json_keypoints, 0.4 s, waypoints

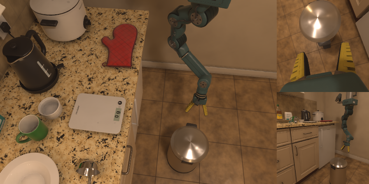R -124 209 479, -5 45 -89, 99 11 0, 92. Base. Camera -11 879 1760, 20 -47 -86, -94 -33 -3
{"arm": {"points": [-118.0, 155.1, 585.9, -179.7, 203.0, 479.1, -68.7, 215.2, 478.8]}, "base": [0.0, 0.0, 0.000]}

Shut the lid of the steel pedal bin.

{"done": true}
